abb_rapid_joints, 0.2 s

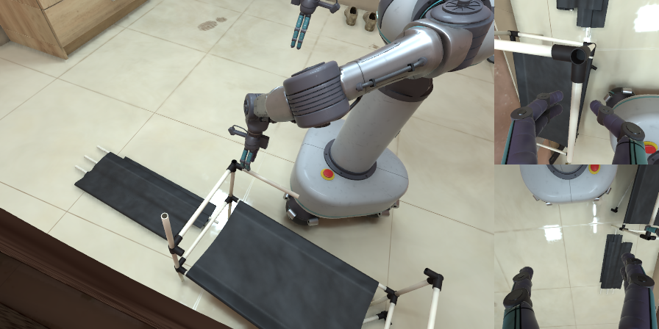R joints 134 -4 49 104 -43 -49 -18, 276 15 645, 0 0 -100, 0 100 0, 83, tips 0 -50 96, 8 49 97, -8 49 97. L joints 75 47 56 91 67 58 -39, 293 277 407, -4 23 -97, -12 -97 -22, 26, tips 0 19 96, 8 -19 97, -8 -19 97. Torso joints 12. Camera 187 702 1001, 15 -57 -81, -93 -36 8
T_ROB_R: MoveAbsJ [134.2,-3.6,48.9,104.1,-42.9,-48.8,-18.3], vmax, fine, tool0;
T_ROB_R: g_MoveTo 83.2;
T_ROB_R: Set_thumb [0.0,-49.8,96.1];
T_ROB_R: Set_index [7.6,49.0,96.9];
T_ROB_R: Set_middle [-7.6,49.0,96.9];
T_ROB_L: MoveAbsJ [74.7,47.5,56.1,91.2,67.4,58.1,-39.0], vmax, fine, tool0;
T_ROB_L: g_MoveTo 26.3;
T_ROB_L: Set_thumb [0.0,19.0,95.7];
T_ROB_L: Set_index [7.6,-18.6,96.7];
T_ROB_L: Set_middle [-7.6,-18.6,96.6];
Set_torso [12.4];

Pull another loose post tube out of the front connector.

T_ROB_L: MoveAbsJ [74.5,47.5,56.0,91.0,67.3,57.8,-39.0], vmax, fine, tool0;
T_ROB_L: g_MoveTo 25.0;
T_ROB_L: Set_thumb [0.0,18.0,95.7];
T_ROB_L: Set_index [7.6,-16.6,96.7];
T_ROB_L: Set_middle [-7.6,-18.1,96.7];
